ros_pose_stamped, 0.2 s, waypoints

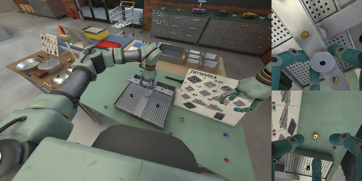R 411 -384 289, 0 0 -100, -87 50 0, 48, tips 0 -32 147, 28 16 147, -28 16 147. L 536 16 187, -1 -1 -100, 97 -25 -1, 35, tips 0 32 146, 14 -15 143, -18 -16 143. Base. Camera 102 13 661, 62 13 -78, 20 -98 0
right_pose: {position: {x: 0.4107, y: -0.3835, z: 0.2887}, orientation: {x: -0.501, y: 0.865, z: 0.002, w: 0.001}}
right_gripper: {position: 0.0480}
right_thumb: {thumb_x: 0.0000, thumb_y: -0.0319, thumb_z: 0.1468}
right_index: {index_x: 0.0280, index_y: 0.0157, index_z: 0.1471}
right_middle: {middle_x: -0.0277, middle_y: 0.0161, middle_z: 0.1469}
left_pose: {position: {x: 0.5362, y: 0.0155, z: 0.1870}, orientation: {x: 0.789, y: 0.614, z: -0.007, w: 0.001}}
left_gripper: {position: 0.0353}
left_thumb: {thumb_x: 0.0000, thumb_y: 0.0322, thumb_z: 0.1463}
left_index: {index_x: 0.0141, index_y: -0.0150, index_z: 0.1431}
left_middle: {middle_x: -0.0185, middle_y: -0.0155, middle_z: 0.1431}
base: {forward: 0.0000, left: 0.0000, turn_left: 0.000}

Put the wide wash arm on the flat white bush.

right_pose: {position: {x: 0.4106, y: -0.3836, z: 0.2886}, orientation: {x: -0.501, y: 0.865, z: 0.002, w: 0.001}}
right_gripper: {position: 0.0484}
right_thumb: {thumb_x: 0.0000, thumb_y: -0.0323, thumb_z: 0.1467}
right_index: {index_x: 0.0281, index_y: 0.0158, index_z: 0.1470}
right_middle: {middle_x: -0.0285, middle_y: 0.0155, middle_z: 0.1468}
left_pose: {position: {x: 0.5358, y: 0.0155, z: 0.1768}, orientation: {x: 0.789, y: 0.614, z: -0.007, w: 0.002}}
left_gripper: {position: 0.0207}
left_thumb: {thumb_x: 0.0000, thumb_y: 0.0141, thumb_z: 0.1400}
left_index: {index_x: 0.0061, index_y: -0.0035, index_z: 0.1375}
left_middle: {middle_x: -0.0120, middle_y: -0.0065, middle_z: 0.1393}
base: {forward: 0.0000, left: 0.0000, turn_left: -0.001}
